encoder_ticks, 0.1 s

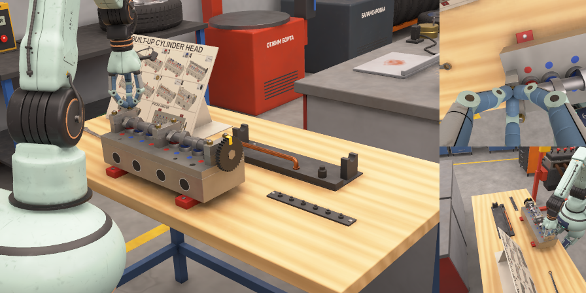R joints -21 11 113 -4 47 170, 385 149 168, 0 0 -100, -84 -55 0, 3, tips 0 -9 145, 8 4 145, -9 5 145. Torso joints 244. Base. Camera -793 -885 655, 78 50 -38, 51 -86 -6
1812,2176,3330,2000,2587,3983,3,0,-9,145,8,4,145,-9,5,145,244,0,0,2048

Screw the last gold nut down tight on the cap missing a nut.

1813,2176,3330,2000,2586,3981,5,0,-12,146,10,6,145,-11,7,145,244,0,0,2048
